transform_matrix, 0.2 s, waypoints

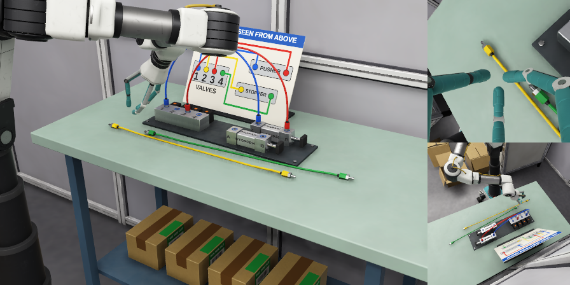R 523 -49 93, 4 56 -83, 17 -82 -55, 18, tips 0 -19 199, 12 6 199, -11 6 199. Base. Camera -763 -1052 759, 78 44 -44, 48 -88 -3
matrix: 0.985 0.171 0.036 0.523 0.122 -0.819 0.560 -0.049 0.126 -0.547 -0.828 0.093; gripper: 0.018; thumb: 0.000 -0.019 0.199; index: 0.012 0.006 0.199; middle: -0.011 0.006 0.199
base: 0.000 0.000 0.000

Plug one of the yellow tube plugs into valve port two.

matrix: 0.999 0.001 0.043 0.526 -0.025 -0.804 0.594 -0.016 0.035 -0.595 -0.803 0.070; index: 0.011 0.006 0.199; middle: -0.012 0.006 0.199
